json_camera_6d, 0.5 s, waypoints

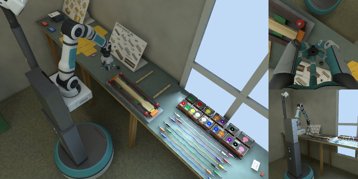R -227 -184 1806, -4 61 79, -32 -75 57, 27, tips 0 -22 145, 20 -7 146, 12 17 144, -13 17 145, -20 -7 145. Base. Camera 1446, 3 -62 -78
{"arm": {"position": [-0.227, -0.184, 1.806], "rotation": [-0.947, 0.232, -0.224, -0.321, -0.754, 0.574], "gripper": 0.027, "thumb": [0.000, -0.022, 0.145], "index": [0.020, -0.007, 0.146], "middle": [0.012, 0.017, 0.144], "ring": [-0.013, 0.017, 0.145], "little": [-0.020, -0.007, 0.145]}, "base": [0.000, 0.000, 0.000]}

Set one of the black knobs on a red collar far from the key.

{"arm": {"position": [-0.204, -0.114, 1.766], "rotation": [-0.915, 0.298, -0.272, -0.403, -0.725, 0.559], "gripper": 0.012, "thumb": [0.000, -0.009, 0.138], "index": [-0.001, 0.002, 0.133], "middle": [0.001, 0.002, 0.135], "ring": [0.000, 0.001, 0.134], "little": [0.000, -0.001, 0.133]}, "base": [0.000, 0.000, 0.000]}
